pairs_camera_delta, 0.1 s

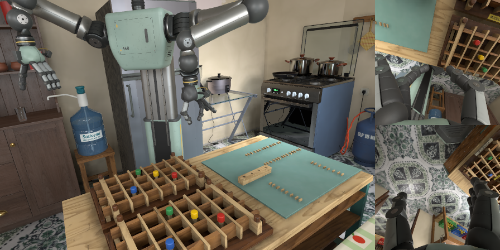R -582 -152 885, 6 95 32, 97 2 -24, 126, tips 0 -75 145, 23 74 147, 0 74 147, -23 74 147. L 29 -26 960, 11 93 35, -75 31 -59, 34, tips 0 27 145, 23 -101 131, 0 -25 146, -23 -102 129. Base. Camera 542, -6 -95 -32

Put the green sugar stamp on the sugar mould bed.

done
